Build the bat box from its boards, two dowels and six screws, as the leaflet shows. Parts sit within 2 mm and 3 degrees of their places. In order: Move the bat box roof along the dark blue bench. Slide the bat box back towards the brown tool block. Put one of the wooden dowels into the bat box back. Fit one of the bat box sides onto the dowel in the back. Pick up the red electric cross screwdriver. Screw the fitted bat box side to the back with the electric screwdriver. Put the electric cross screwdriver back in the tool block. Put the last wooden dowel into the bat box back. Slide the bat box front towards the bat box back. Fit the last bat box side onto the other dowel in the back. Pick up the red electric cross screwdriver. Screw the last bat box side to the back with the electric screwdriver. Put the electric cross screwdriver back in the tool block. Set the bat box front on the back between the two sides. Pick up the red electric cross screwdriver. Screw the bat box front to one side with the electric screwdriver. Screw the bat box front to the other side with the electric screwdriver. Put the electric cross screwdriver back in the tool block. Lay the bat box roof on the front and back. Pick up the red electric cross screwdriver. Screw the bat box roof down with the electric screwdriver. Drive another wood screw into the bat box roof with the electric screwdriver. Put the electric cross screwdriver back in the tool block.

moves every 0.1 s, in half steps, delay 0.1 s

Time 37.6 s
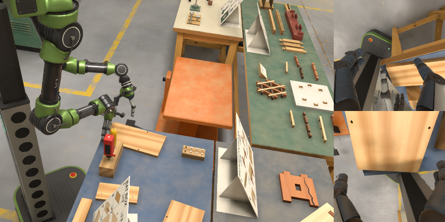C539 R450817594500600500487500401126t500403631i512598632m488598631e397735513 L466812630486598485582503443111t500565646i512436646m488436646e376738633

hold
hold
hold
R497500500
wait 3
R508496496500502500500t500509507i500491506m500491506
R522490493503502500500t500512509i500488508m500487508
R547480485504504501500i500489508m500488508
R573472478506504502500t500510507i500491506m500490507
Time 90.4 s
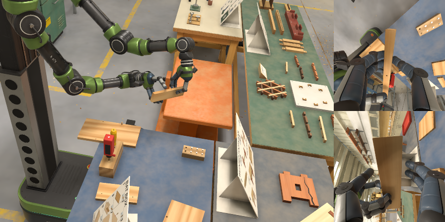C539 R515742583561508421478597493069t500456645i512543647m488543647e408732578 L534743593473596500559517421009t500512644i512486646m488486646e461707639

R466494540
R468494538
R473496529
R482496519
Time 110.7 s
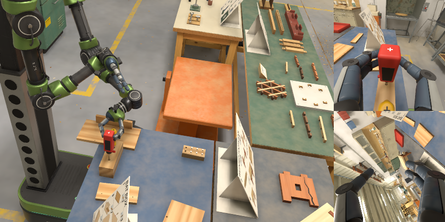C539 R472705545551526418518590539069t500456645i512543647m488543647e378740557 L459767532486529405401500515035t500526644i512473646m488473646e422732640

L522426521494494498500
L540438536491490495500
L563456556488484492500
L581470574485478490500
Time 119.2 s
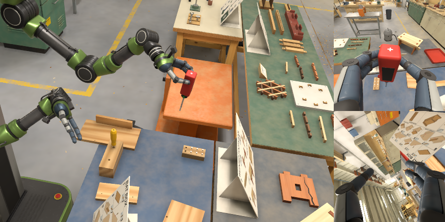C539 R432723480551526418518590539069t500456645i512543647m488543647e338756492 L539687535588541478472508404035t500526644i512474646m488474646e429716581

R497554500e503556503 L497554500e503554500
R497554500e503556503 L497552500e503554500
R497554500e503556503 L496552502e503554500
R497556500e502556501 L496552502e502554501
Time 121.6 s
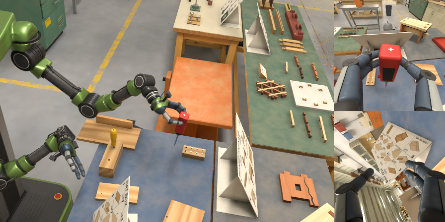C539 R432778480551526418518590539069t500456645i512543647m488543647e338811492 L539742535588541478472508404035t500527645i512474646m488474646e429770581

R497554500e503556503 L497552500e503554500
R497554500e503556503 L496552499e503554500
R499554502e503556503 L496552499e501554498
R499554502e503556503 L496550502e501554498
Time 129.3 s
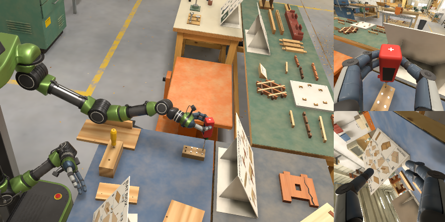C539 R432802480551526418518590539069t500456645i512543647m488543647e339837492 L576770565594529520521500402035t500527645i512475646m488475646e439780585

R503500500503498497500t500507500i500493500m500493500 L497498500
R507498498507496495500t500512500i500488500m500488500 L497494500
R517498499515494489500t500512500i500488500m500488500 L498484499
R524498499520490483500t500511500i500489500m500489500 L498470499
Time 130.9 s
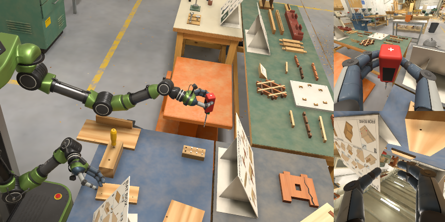C539 R454798484581530450539537584035t500473646i512526646m488526646e350836497 L577753599591520536533514407035t500527645i512475646m488475646e442776599

R538478514538494467500 L482490648523480498500
R538478514538494467500 L478490647523480498500
R538476514538496467500 L474492645524480499500
R537476515538498467500 L469494644524480499500
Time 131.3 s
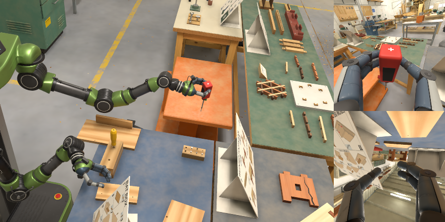C539 R461795487588524458540511591035t500473646i512526646m488526646e356835499 L575752623587514548543525413035t500527645i512475646m488475646e441778608

R537474515538498467500 L463494642524478499500
R535474514538498467500 L461498642523478501500
R535474514538500467500 L455498640523476501500
R534474516538502467500 L450498639524476502500
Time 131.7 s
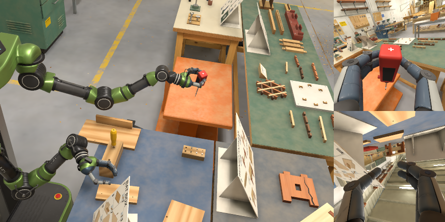C539 R467791490592516463539484591035t500473646i512526646m488526646e361833501 L569752647581508559553536423035t500527645i512475646m488475646e439781616

R534472516539502470500 L447500636525476505500
R534472516539502470500 L443504635525476505500
R533470517540502471500 L439506634523476507500
R533472517541504470500 L433506632523476507500
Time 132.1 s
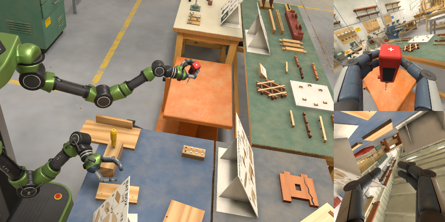C539 R473787493593507465535458584035t500473646i512526646m488526646e367831503 L561752670572501569561547436035t500527645i512475646m488475646e435785624

R531472519541504470500 L428508628523474509500
R531472519542506472500 L424510627523474509500
R532472522542506472500 L419510623525474511500
R532472522543506474500 L416514620524474512500
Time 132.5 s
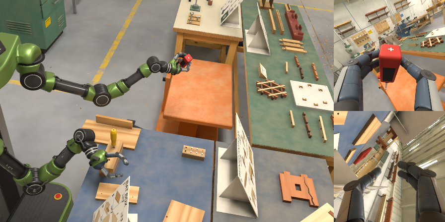C539 R479782496593501463528435570035t500473646i512526646m488526646e374828506 L549754691562495578566557451035t500527645i512475646m488475646e431789630

R530474523543506474500 L413516618524472512500
R529474525543508474500 L409518614522472514500
R528474526543508477500 L403520612522472514500
R528474529543510477500 L399520606523472517500
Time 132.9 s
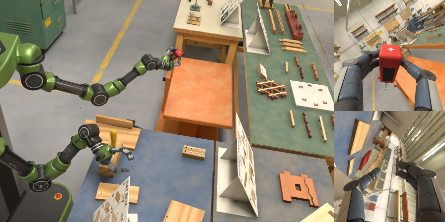C539 R484778500591497459520416551035t500473646i512526646m488526646e380824509 L535757711550489586567567469035t500527645i512475646m488475646e425793636

R527476530545510478500 L396524604521472518500
R525476532544510479500 L393524598521470518500
R523478535545510481500 L389528594520470520500
R523478538545510481500 L385530589522470521500
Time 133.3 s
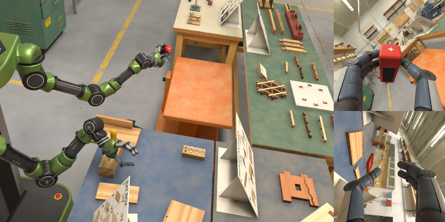C539 R489774505588497452512405528035t500473646i512526646m488526646e387820513 L518762728538483591563576488035t500527645i512475646m488475646e419798640

R522480542547510482500 L382534584520470522500
R519480545545512483500 L380538579519468524500m500527490
R518482550547512485500 L378540572518468526500
R516484553547512488500 L375542567516468527500
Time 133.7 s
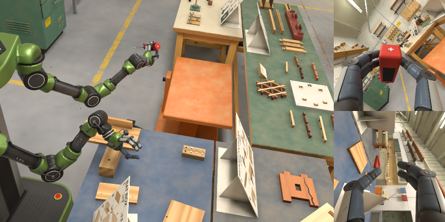C539 R493771512584501446503400502035t500473646i512526646m488526646e392814518 L499768742525477594553584506035t500527645i512475646m488475646e411804643

R515488557547512488500 L373546560518468528500
R512488560547512490500 L371548553517468530500
R509490563547512490500 L370554545515468531500
R507492563546510492500 L374552537514468530500
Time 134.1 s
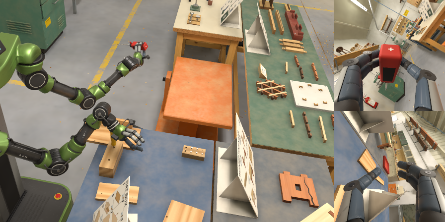C539 R495770522581511442496403476035t500473646i512526646m488526646e397808523 L479776752513472595537590522035t500527645i512475646m488475646e403811643

R504496545535508496500 L407538523509476523500
hold
R499498507
L494498498
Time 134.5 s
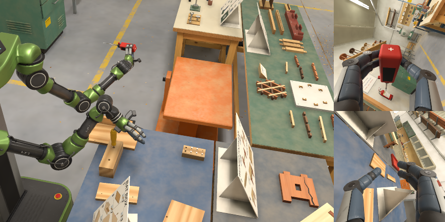C539 R496769529578520441492409459035t500473646i512526646m488526646e399805526 L464782756505468595522593530035t500527645i512475646m488475646e399815642

hold
hold
L498496499502500501500
hold
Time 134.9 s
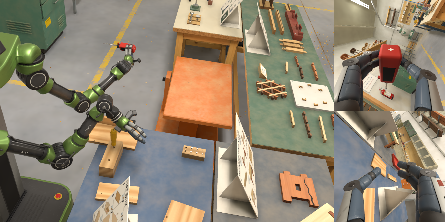C539 R496769529578520441492409458035t500473646i512526646m488526646e399805526 L464783756504468595522593530035t500527645i512475646m488475646e399815642

R497498495
hold
R497498495
hold
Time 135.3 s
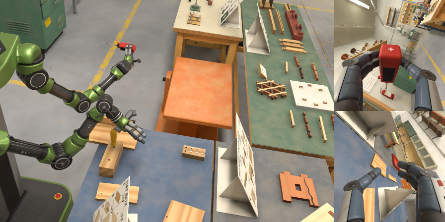C539 R496769529579520441492409458035t500473646i512526646m488526646e399805526 L464783756505468595522593530035t500527645i512475646m488475646e399815642

hold
R498500524514504499500 L456518502504490511500
R497500550530508499500 L415542507506480524500
R495502574544510501500 L383566505510472535500
R491506584547512503500 L377574500510470540500
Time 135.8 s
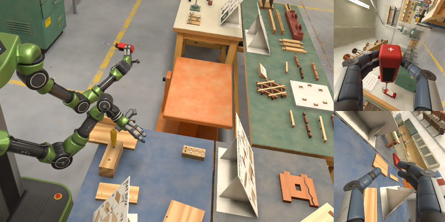C539 R496770533577525441491413451035t500473646i512526646m488526646e400802528 L457787756501467594513593533035t500527645i512475646m488475646e394818640

R487510589549512505500 L378578489509470542500
R485514592549512507500 L383580477508470543500
R481518594549512510500 L391586465506472542500
R475520597548512514500 L398592453505474544500
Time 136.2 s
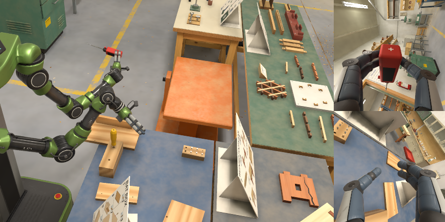C539 R494772548572543445489429430035t500473646i512526646m488526646e402797534 L438800754495462592486592537035t500527645i512475646m488475646e385825634

R468526599547512516500 L409598441504476545500
R463528602544510519500 L420600430505478546500
R457534603544510522500 L434602417502482547500
R452536603542512525500 L449602409504486545500
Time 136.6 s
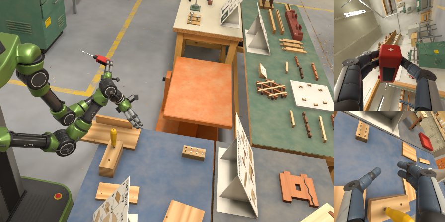C539 R489777565563562454489448415035t500473646i512526646m488526646e402792539 L423816745493459591459584535035t500527645i512475646m488475646e375832623

R445542602541512529500 L462600400502490544500
R439544600539512531500 L474598394502494544500
R433546598537512534500 L485596388502498541500
R428548594533512536500 L495594385502502541500
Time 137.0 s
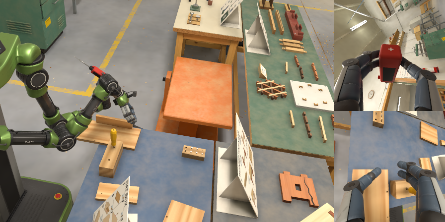C539 R480784582549580466490466406035t500473646i512526646m488526646e400790543 L418833729499457590438571533035t500527645i512475646m488475646e366835612

R422550592530512539500 L503590382503506539500
R418550588529512540500 L510586380505510538500
R413550581526512543500 L517582378504516535500
R411550577523512543500 L521578376504518532500
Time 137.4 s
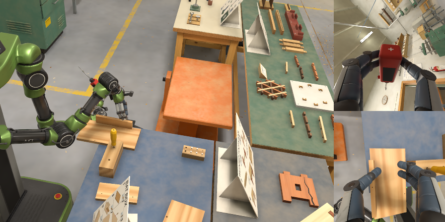C539 R468793597528593477489480403035t500473646i512526646m488526646e398789546 L419848710511457590425556536035t500527645i512475646m488475646e358837604

R415548567519512542500 L524574376505522531500
R424542556516510537500 L526572373507524529500
R439532540511508527500 L528570371507528529500
R457520526507504519500 L529566370508530528500
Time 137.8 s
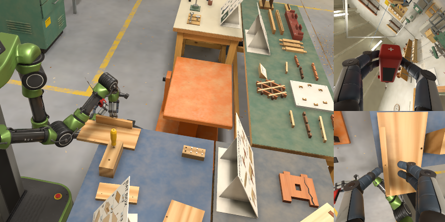C539 R454801608505599486486487402035t500473646i512526646m488526646e396790548 L424860690529459586422541546035t500527645i512475646m488475646e351837599

L529562370509534526500
R488504505 L529560370511536525500
L527558369511538525500
L526554367510540522500
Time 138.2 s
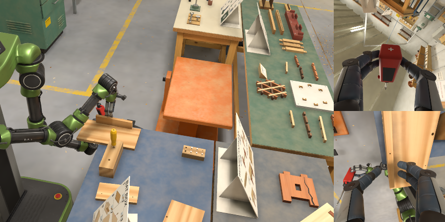C539 R450803611499599488486488402035t500473646i512526646m488526646e395790548 L429871669550461577426527562035t500527645i512475646m488475646e346836599

L523552365510544522500
L521550363512546520500
L519548364513548519500
L516546364513548516500
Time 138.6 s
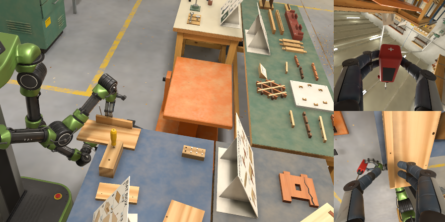C539 R450803611499599488486488402035t500473646i512526646m488526646e395790548 L434880647571464561440515579035t500527645i512475646m488475646e344836601

L512542366513548516500
L509538369512548513500
L506528379511546512500
L503516395511540509500
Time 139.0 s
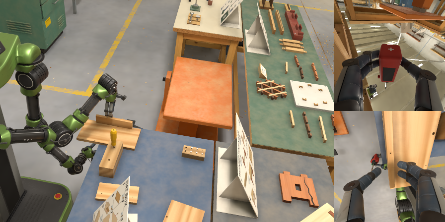C539 R450803611499599488486488402035t500473646i512526646m488526646e395790548 L436887625587468538462505592035t500527645i512475646m488475646e344836604

L501500422508530506500
L500486448505520504500
L499478470503512503500
L499478486
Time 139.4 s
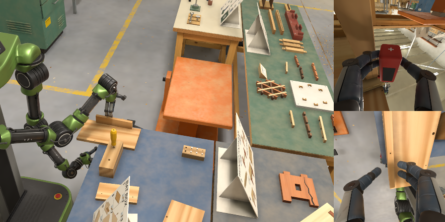C539 R450803611499599488486488402035t500473646i512526646m488526646e395790548 L437888612593470522477500597035t500527645i512475646m488475646e342836607

hold
hold
hold
hold
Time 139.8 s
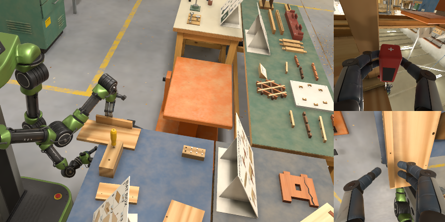C539 R450803611499599488486488402035t500473646i512526646m488526646e395790548 L437886611594471520479499598035t500527645i512475646m488475646e340835608

L498496499498500499500
R497498497
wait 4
L501498498
hold
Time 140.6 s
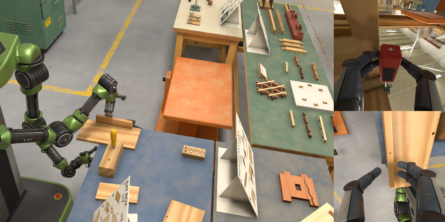C539 R450803611499599488486488402035t500473646i512526646m488526646e395790548 L437886611593470520479500598035t500527645i512475646m488475646e340835608

hold
L501498498
hold
hold
hold
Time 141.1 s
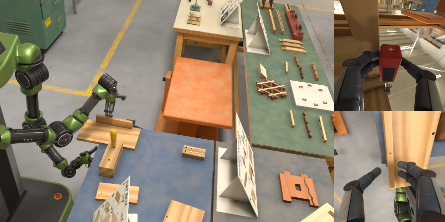C539 R450803611499599488486488402035t500473646i512526646m488526646e395790548 L437886611593470520479500598035t500527645i512475646m488475646e341836608

R498504496
R498514496500502500500
R498528493
R499538492502502501500
R499542492502502501500
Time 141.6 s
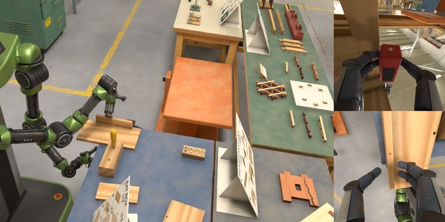C539 R450806610498599488485488402035t500473646i512526646m488526646e394793547 L437886611593470520479500598035t500527645i512475646m488475646e341836608

R499538492
R498528493
R498518496
hold
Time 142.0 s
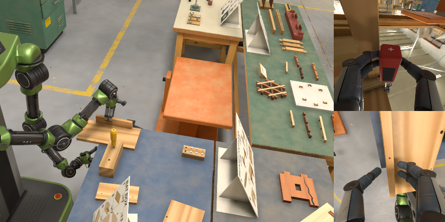C539 R450812609498599489484488402035t500473646i512526646m488526646e393796545 L437886611593470520479500598035t500527645i512475646m488475646e341836608

hold
hold
hold
Rt500505500i500495500m500496500
hold
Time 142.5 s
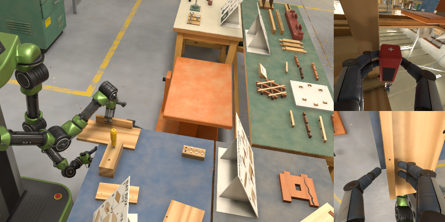C539 R450813609498599489484488402033t500474646i512525646m488525646e393796545 L437886611593470520479500598035t500527645i512475646m488475646e341836608

Rt500505500i500495500m500496500
Rt500505500i500495500m500496500
Rt500505500i500495500m500496500
Rt500505500i500495500m500496500
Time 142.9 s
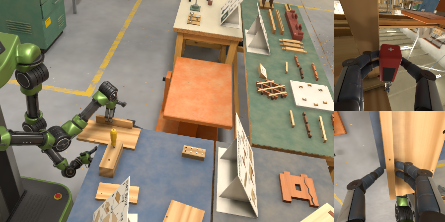C539 R450813609498599489484488402021t500481646i512518647m488520646e393796545 L437886611593470520479500598035t500527645i512475646m488475646e341836608

Rt500505500i500495500m500496500
Rt500505500i500495500m500496500
Rt500505500i500501500m500496501
Rt500501500i500501500m500496501
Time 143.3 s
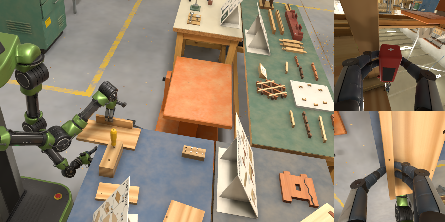C539 R450813609498599489484488402013t500486646i512516647m488516647e393796545 L437886611593470520479500598035t500527645i512475646m488475646e341836608

Rt500507496i500493497m500496498
Rt500520490i500481493m500485493
Rt500530481i500473487m500476487 Lt500466485m500526491
Rt500532480i500472486m500474487
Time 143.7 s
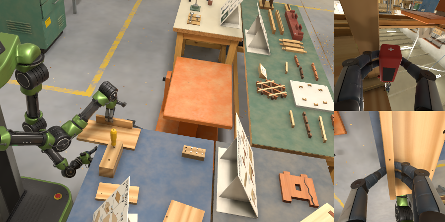C539 R450813609498599489484488402010t500488644i512515646m488515646e393796545 L437886611593470520479500598035t500527645i512475646m488475646e341836608

Rm500475487
Rt500530481
hold
hold
hold
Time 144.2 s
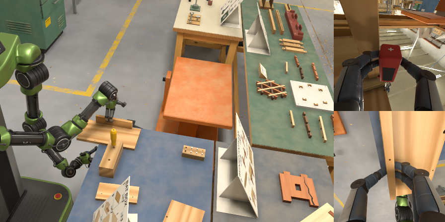C539 R450813609498599489484488402009t500488644i512515646m488515646e393796545 L437886611593470520479500598035t500527645i512475646m488474646e341836608

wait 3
R498498499
R498500499
R498506499
R498512499
R498518499
R497524497
R497526497
